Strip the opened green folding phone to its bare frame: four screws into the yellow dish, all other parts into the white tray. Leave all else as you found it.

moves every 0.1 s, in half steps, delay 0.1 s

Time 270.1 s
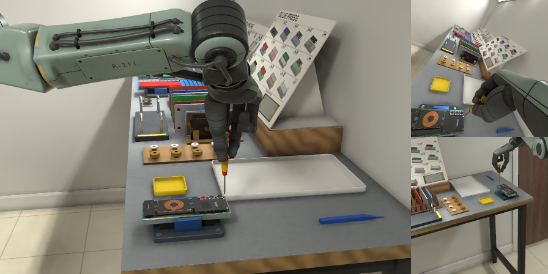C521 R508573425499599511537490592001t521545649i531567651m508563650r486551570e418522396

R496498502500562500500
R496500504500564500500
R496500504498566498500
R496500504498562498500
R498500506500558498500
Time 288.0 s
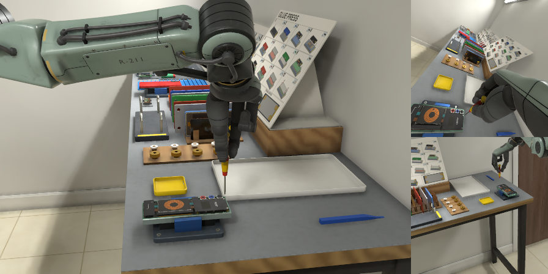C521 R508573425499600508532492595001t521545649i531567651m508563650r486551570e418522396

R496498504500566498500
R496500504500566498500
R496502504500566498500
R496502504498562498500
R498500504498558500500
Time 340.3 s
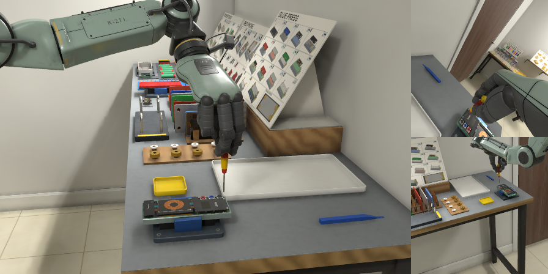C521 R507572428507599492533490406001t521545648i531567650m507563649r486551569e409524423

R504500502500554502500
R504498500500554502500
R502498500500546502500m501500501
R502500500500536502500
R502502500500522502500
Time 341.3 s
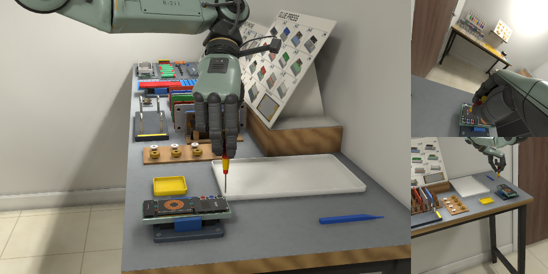C521 R508573429500599490479490403001t522544649i531567650m508563650r487551570e433502432

hold
R500502500500500502500
R500506500498500506500
R500508500
R500508502
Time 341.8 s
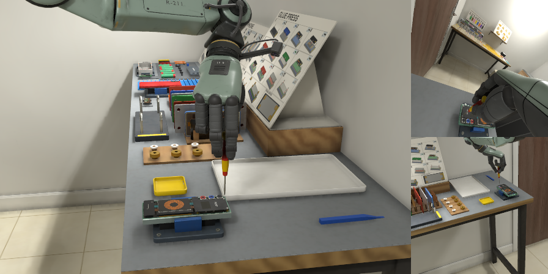C521 R508574429497599489479489403001t522544649i532567650m508563650r487550571e434500432

R498510500
R498508500
hold
hold
hold
R500492500
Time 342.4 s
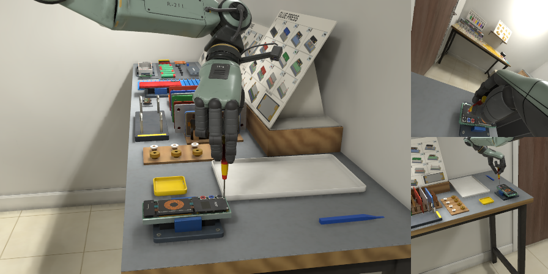C521 R508575429497599489479489403001t522544649i532567650m508563650r487550571e435499433

R500486500
R500486500
R500492500
hold
hold
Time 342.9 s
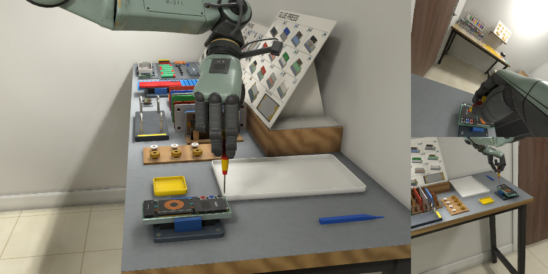C521 R508573429498599489479489403001t522544649i532567650m508563650r487550571e434500432

hold
R500504498502500502500
R500510498
R502512498502502502500
R500510500
R500504500m500499499
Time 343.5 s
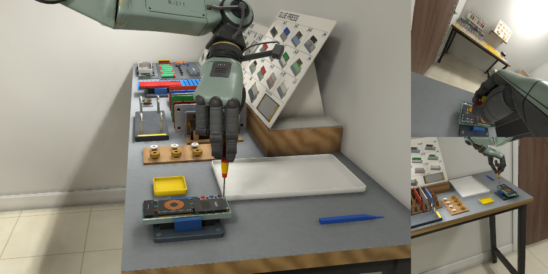C521 R508575429496599490479490403001t522544649i532567650m508563650r487550571e436498432

hold
hold
R500492500
R500484500
R500486500
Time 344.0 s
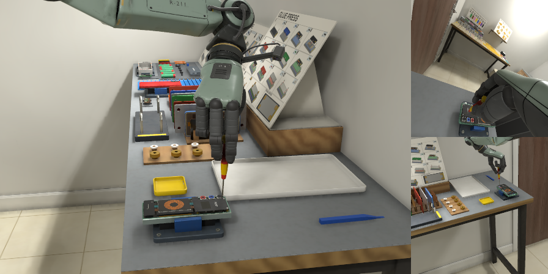C521 R508575429496599491479490403001t521544649i532566650m508563650r487550571e436498432

R500492500
hold
hold
hold
R500504500500498496500
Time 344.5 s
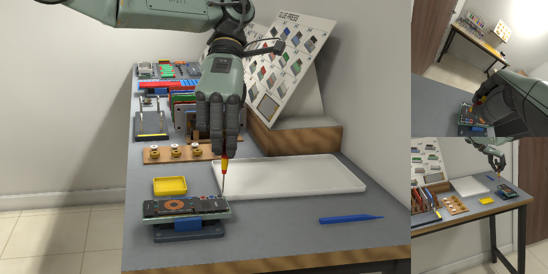C521 R508573429496599491479490403001t521544649i532566650m508563650r487550571e436499432

R498506500500498494500
R496510500500500496500
R500510500
R500510500
R502508500
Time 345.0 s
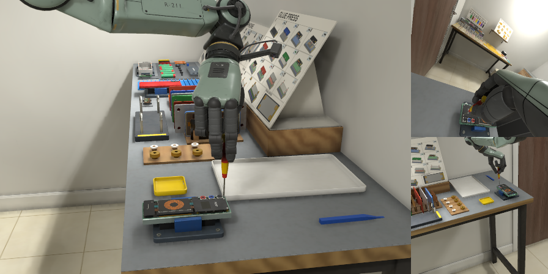C521 R508575429499600491479491403001t521544649i532566650m508563650r487550571e434501432

hold
hold
R498502500t501505499
Rt501506498r500500499
Ri498494498m500499499r500501499
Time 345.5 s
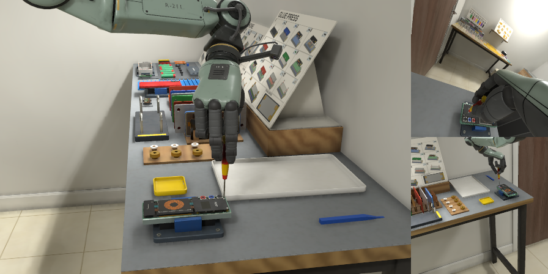C521 R508575429499600491479491403001t522544649i532566650m508563649r487550571e434501432

Rr500501498
R500502500500496500500
R500502500500482500500
R498502500500468500500
R494502500500458500500
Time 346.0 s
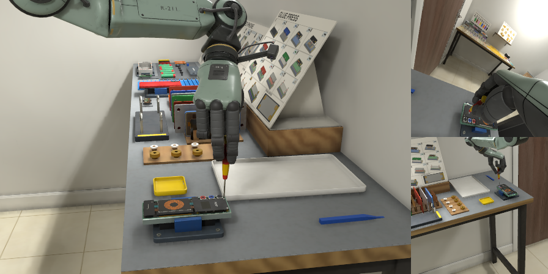C521 R508575429500600491488491401001t522545648i531567650m508563649r486551569e432504431

R494502500500452500500
R494502498500448500500
R496502498500446498500
R496502498500440498500
R494502496500432500500
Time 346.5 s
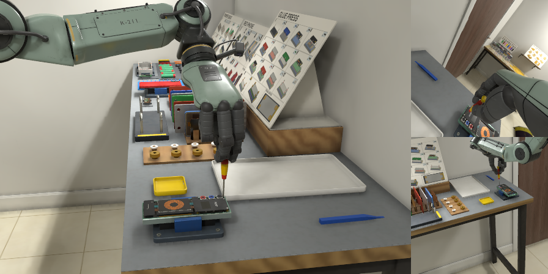C521 R507575429504600492535491407001t522545648i531567650m508563649r486551569e414521425

R494500494500426500500
R496500494500426498500
R498500496500432498500
R498500496502434498500
R498500496502436498500
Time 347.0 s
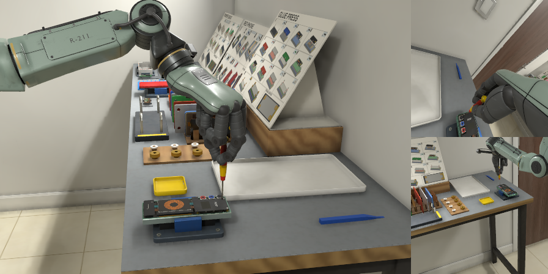C521 R506576428507600496585491448001t522545648i531567650m508563649r486551569e395532413

R498498494502440498500
R500500494502442498500
R500500496502444498500
R500500496500446498500
R502498496500446500500
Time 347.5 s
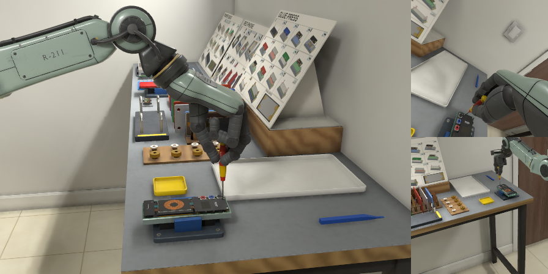C521 R506576427509600501600491502001t522545648i531567650m508563649r486551569e388535406

R502498496502444500500
R502500494502444500500
R502500494502444500500
R504498496502442500500
R504500496502440500500
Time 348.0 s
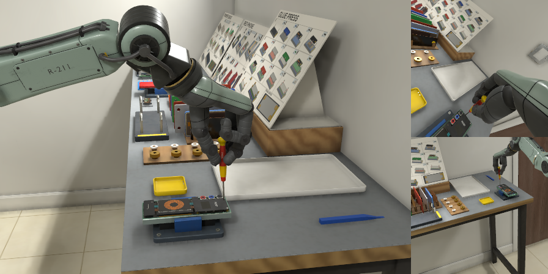C521 R506576426507600505585491552001t522545648i531567650m508563649r486551569e393534401

R504498496502438500500
R504498496500434502500
R506500496500432502500
R506500498502430502500
R506498498502434502500
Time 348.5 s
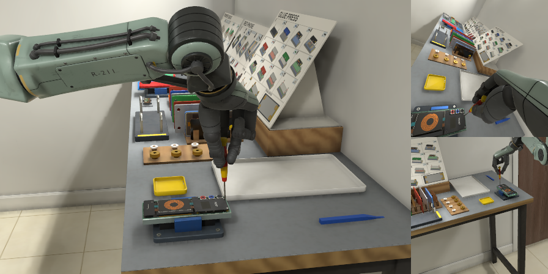C521 R507576425503600508539491592001t522545648i531567650m508563649r486551569e411526397

R506498498500444500500
R504500500500452500500
R502498500500454502500
R502496500500456502500
R502498500500462500500
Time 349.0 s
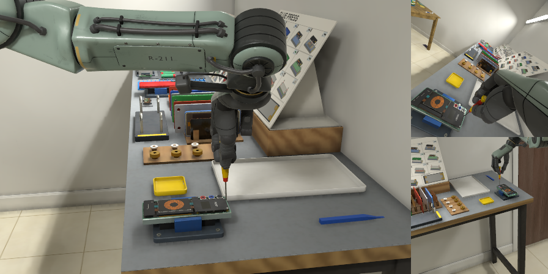C521 R508576425498600509489490599001t522545648i531567650m508563649r486551569e431511395

R502500502500472500500
R502498502498476500500
R502498500498476500500
R500498500500482500500
R500498500500492502500m500500501
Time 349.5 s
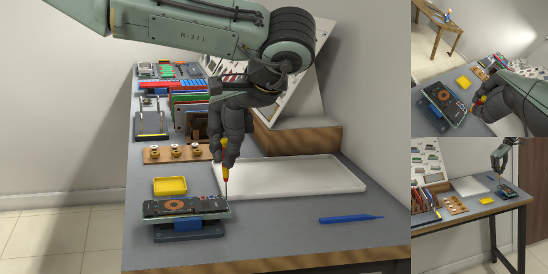C521 R509576425496600508463491593001t522545648i531567650m508562649r486551569e445495397

R500496500500500502500t501505499
R502488500500508500500i499495499m500501501r500500501
R498488500500518500500t500504499
R496492500500528500500r500499502
R496498498500534500500t500505499i498494498
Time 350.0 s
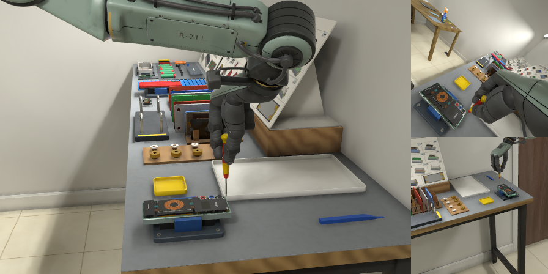C521 R509574426496600509470491595001t522545649i532567651m508563650r486551570e443498397

R496498498500538500500t501506498m500499499
R496498500500538500500i498493497r500501499
R496498500500542500500
R496498500500550500500r500501498
R494496500500556498500i498494498
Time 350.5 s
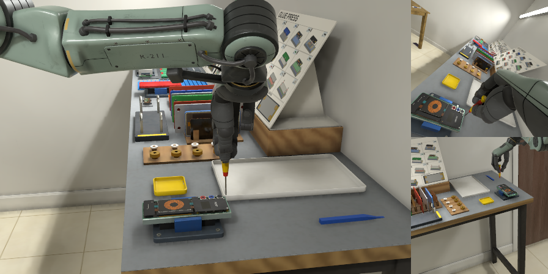C521 R508573425499600509508491599001t522545648i531566650m508562649r486551570e427514395

R494496500500560498500
R494498502500564500500
R496498504500568500500
R496498504500570498500
R496500504500566498500
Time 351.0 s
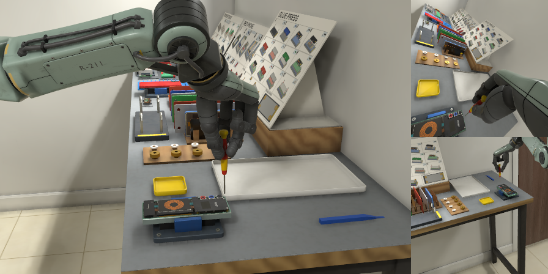C521 R507572425504600508564491577001t522545648i531567650m508562649r486551569e406528398

R496500504500562498500
R498500504498560498500m500501501
R498502504498558500500
R500502506498556500500
R500502506498556500500
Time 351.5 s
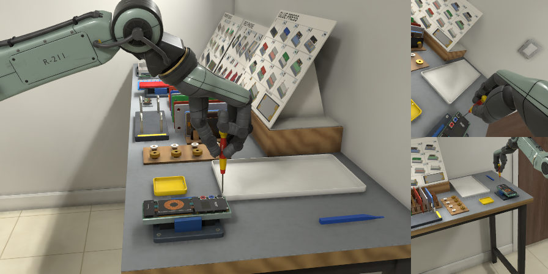C521 R506572426508600504596491528001t522545648i531567651m508563649r486551569e391534402

R498502506498556500500
R500502504498556500500
R502500504498558500500
R502500506498558500500
R502500506498558500500
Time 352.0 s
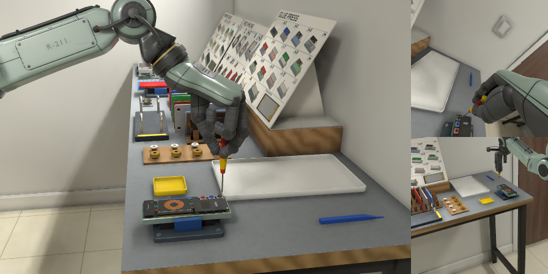C521 R506572427509600500596491474001t522545648i531567651m508563649r486551569e389535407

R502502506498562502500
R502502506498568502500
R504500506498570502500
R504500504498572502500
R504500504498572502500
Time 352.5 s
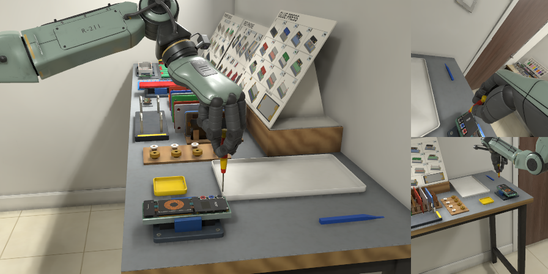C521 R507572428508600495563491423001t522545648i531567651m508563649r486551569e400530417

R506498504498570504500
R504498502498564504500
R504498502498556502500
R504498502500552502500
R504498500500550502500
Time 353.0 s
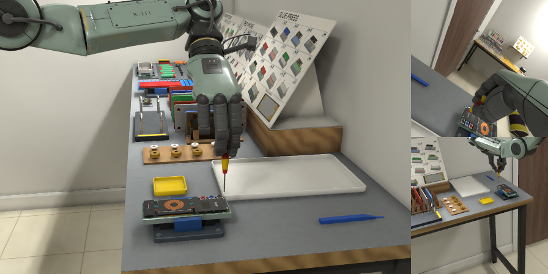C521 R508572429503600491507491401001t522545648i531567651m508563649r486551569e420516427

R502500500500540502500
R502502500500528502500
R500502500500516502500
hold
Rt501505499
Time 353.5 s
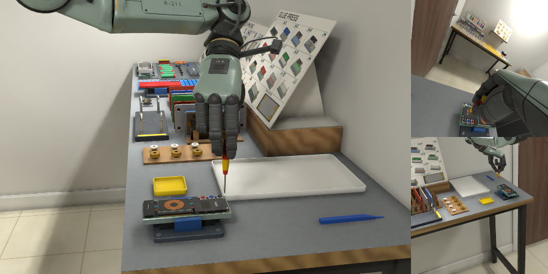C521 R508573428499600490479490403001t522545648i531567651m508563649r486551569e433502431

Rt500504499i499495498r500499501
Rr500499502
hold
hold
R500502502498500500500
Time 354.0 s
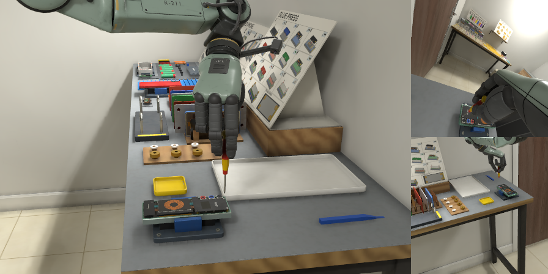C521 R508573428499600490479490403001t521545648i531567650m508563649r487550571e433502431

R500506502496500498500
R500508502496500498500
R500510500
R500508500
R500506500
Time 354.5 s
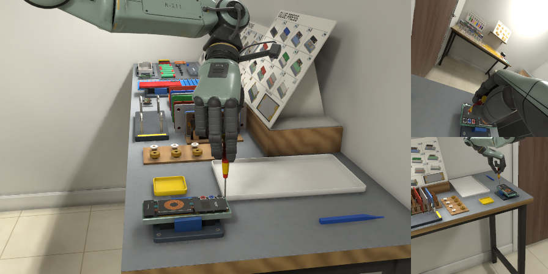C521 R508575429500599488479488403001t521545648i531567650m508563649r487550571e434501433

hold
hold
R500500500
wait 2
R500492500
R500484500
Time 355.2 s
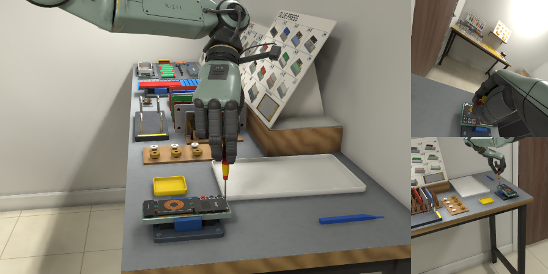C521 R508575429500599488479488403001t521545648i531567650m508563649r487550571e434500433

R500486500
R500492500
hold
hold
hold
R498502500500500502500
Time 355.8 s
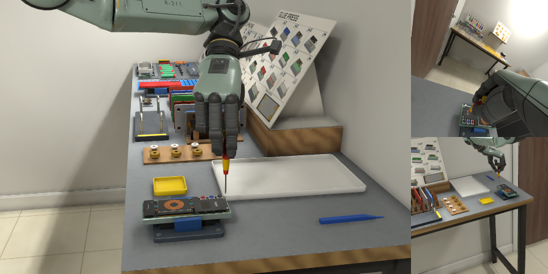C521 R508573429500599488479488403001t521545648i531567650m508563649r487550571e434501432

R498506500502500504500
R500508498
R500508500
R500508500
R500508500
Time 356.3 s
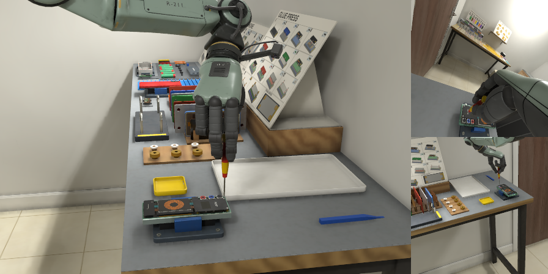C521 R508574429498599489479489403001t521545648i531567650m508563649r487550571e435500432

hold
hold
hold
hold
R500492500
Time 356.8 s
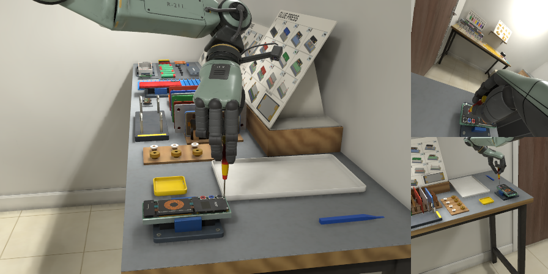C521 R508575429498599489479489403001t521545648i531567650m508563649r487550571e435499433

R500486500
R500486500
R500490500
R500496500
hold
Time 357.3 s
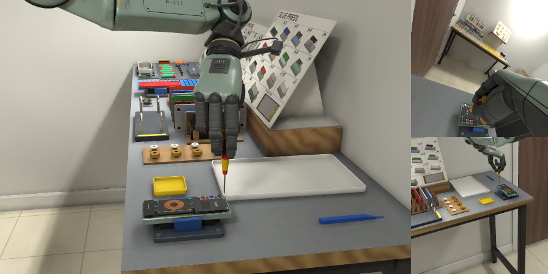C521 R508573429498599489479489403001t521545648i531567650m508563649r487550571e434500432

hold
hold
R500506502500500502500
R500512502
R502514502
R500512500
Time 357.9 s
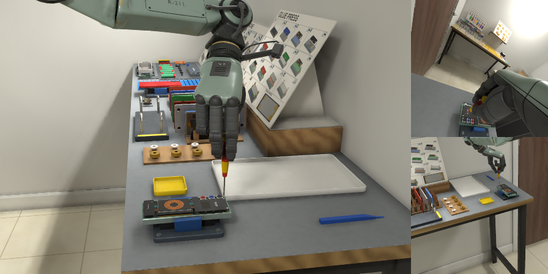C521 R508575429497599489479488403001t521545648i531567650m508563649r487550571e436499433

hold
hold
Rt501505499i498494498
Rm500499500
Rt501506498r500500499
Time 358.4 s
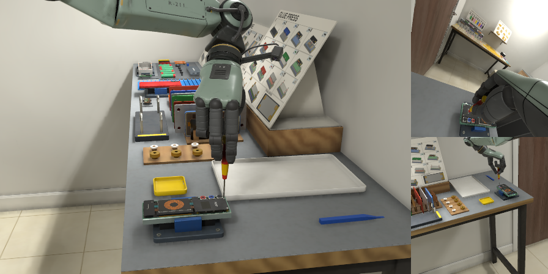C521 R508575429497599489479489403001t521545649i531567650m508563649r487550571e436498433

hold
Rr500501498
R500502500500498500500
R500502500500488500500
R498502500500476500500
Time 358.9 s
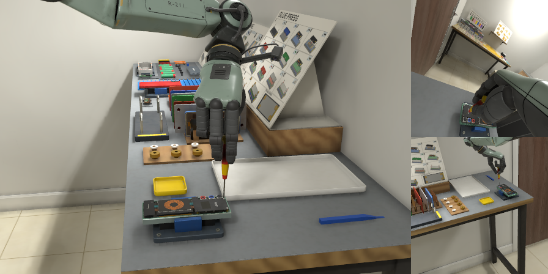C521 R508575429497599489481489402001t521545648i531567650m508562649r486551569e436498433

R496502500500468500500
R496502500500462500500
R496504500500456500500
R494502498498452498500
R494500498498452498500
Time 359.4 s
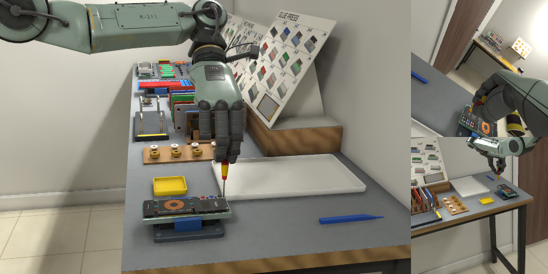C521 R508576429501599489516489402001t521545648i531567650m508562649r486551569e422513429

R494500498500448500500
R496500498500436500500
R496500496500428498500
R494500496500430498500
R494500494500432498500
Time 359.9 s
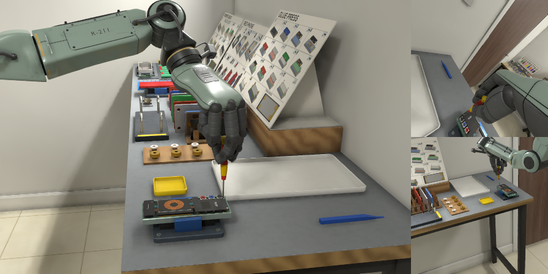C521 R507576428507599491568488427001t521545648i531567650m508562650r486551569e403528419

R496500494502434498500
R498502494502436500500
R500502496502442500500
R500500496502446498500
R498500494502446498500
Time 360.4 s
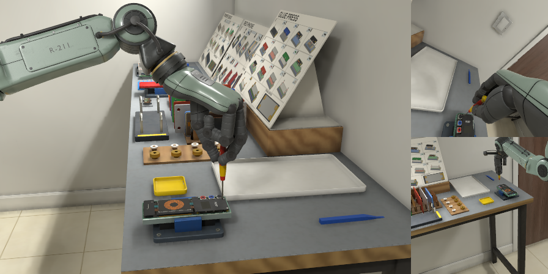C521 R506576427511599496597489478001t521545648i531567650m508562650r486551569e389535409

R500500494502446500500
R500500496502448500500
R502502496502448500500
R502502494502448500500
R502500494502448500500
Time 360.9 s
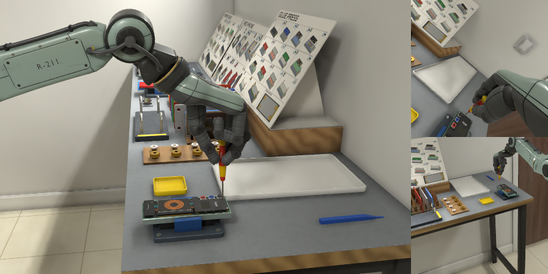C521 R506576427511599502595488528001t521545648i531567650m508562649r486551569e387535403

R502500496502444502500
R504500496502442502500
R504500496502442500500
R504500496502438502500
R506500496502432502500
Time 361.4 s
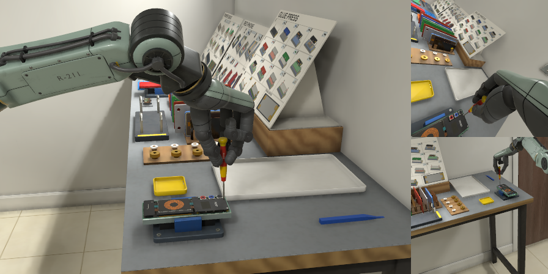C521 R507576426509599508567488573001t521545648i531567650m508562649r486551569e398532399

R506500496502430502500
R506500498500434502500
R504500498500442502500
R504500500500446504500
R504500500500448504500
